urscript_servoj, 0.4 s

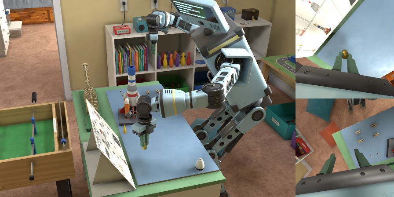R joints 130 65 -81 122 103 -103 58, 417 -302 270, 0 0 -100, 0 100 0, 59. L joints 123 65 -102 75 -87 81 -39, 545 518 121, 0 0 -100, -75 -66 0, 16. Torso joints 360. Base. Camera 652 1841 1096, -8 -87 -48, -100 9 0
servoj([2.2704, 1.1331, -1.4159, 2.1273, 1.7948, -1.7942, 1.0204]) # right
rq_move(117) # right
servoj([2.1526, 1.1318, -1.7797, 1.3144, -1.5105, 1.4177, -0.6747]) # left
rq_move(218) # left
set_torso([0.360])
set_base([0.000, 0.000, 0.0000])

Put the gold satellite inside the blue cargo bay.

servoj([2.2696, 1.1339, -1.4161, 2.1277, 1.7942, -1.7934, 1.0198]) # right
servoj([2.2679, 1.0616, -1.7626, 1.4686, -1.4838, 1.5347, -0.4538]) # left
rq_move(226) # left
